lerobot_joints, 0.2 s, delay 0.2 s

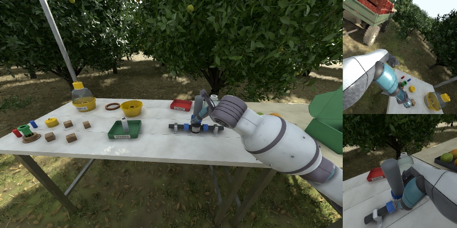R joints 87 46 -44 124 26 -88 112, 795 -154 87, 48 49 -73, 71 -70 0, 52, tips 21 22 153, 34 94 155, 9 95 155. L joints 14 74 56 140 38 -106 141, 551 591 295, 88 11 -46, 20 -97 14, 119, tips 21 14 152, 30 -130 154, 6 -130 154. Torso joints 268. Base. Head -1 30. Camera 272 -1 420, 86 -2 -51, -3 -100 0
{"right_j1.pos": 86.7, "right_j2.pos": 45.6, "right_j3.pos": -44.0, "right_j4.pos": 124.3, "right_j5.pos": 26.4, "right_j6.pos": -88.1, "right_j7.pos": 112.1, "right_grip.pos": 44, "right_thumb_x.pos": 20.8, "right_thumb_y.pos": 21.7, "right_thumb_z.pos": 153.4, "right_index_x.pos": 34.1, "right_index_y.pos": 93.6, "right_index_z.pos": 155.0, "right_middle_x.pos": 9.0, "right_middle_y.pos": 94.6, "right_middle_z.pos": 155.3, "left_j1.pos": 14.4, "left_j2.pos": 73.8, "left_j3.pos": 56.2, "left_j4.pos": 140.0, "left_j5.pos": 38.1, "left_j6.pos": -106.2, "left_j7.pos": 141.1, "left_grip.pos": 100, "left_thumb_x.pos": 21.3, "left_thumb_y.pos": 13.5, "left_thumb_z.pos": 151.9, "left_index_x.pos": 29.9, "left_index_y.pos": -129.6, "left_index_z.pos": 153.6, "left_middle_x.pos": 5.8, "left_middle_y.pos": -130.1, "left_middle_z.pos": 154.5, "t1.pos": 267.7, "forward.pos": 0.0, "left.pos": 0.0, "turn_left.pos": 0.0, "pan.pos": -1.4, "tilt.pos": 30.4}

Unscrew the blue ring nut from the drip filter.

{"right_j1.pos": 85.7, "right_j2.pos": 51.0, "right_j3.pos": -41.5, "right_j4.pos": 120.5, "right_j5.pos": 41.3, "right_j6.pos": -70.6, "right_j7.pos": 94.4, "right_grip.pos": 28, "right_thumb_x.pos": 24.2, "right_thumb_y.pos": 50.5, "right_thumb_z.pos": 146.3, "right_index_x.pos": 32.0, "right_index_y.pos": 78.5, "right_index_z.pos": 151.9, "right_middle_x.pos": 8.0, "right_middle_y.pos": 79.4, "right_middle_z.pos": 150.0, "left_j1.pos": 14.4, "left_j2.pos": 73.8, "left_j3.pos": 56.2, "left_j4.pos": 140.0, "left_j5.pos": 38.1, "left_j6.pos": -106.2, "left_j7.pos": 141.1, "left_grip.pos": 100, "left_thumb_x.pos": 21.3, "left_thumb_y.pos": 13.5, "left_thumb_z.pos": 151.9, "left_index_x.pos": 29.9, "left_index_y.pos": -129.5, "left_index_z.pos": 153.6, "left_middle_x.pos": 5.8, "left_middle_y.pos": -130.1, "left_middle_z.pos": 154.5, "t1.pos": 267.6, "forward.pos": 0.0, "left.pos": -0.1, "turn_left.pos": 0.0, "pan.pos": -1.3, "tilt.pos": 30.3}
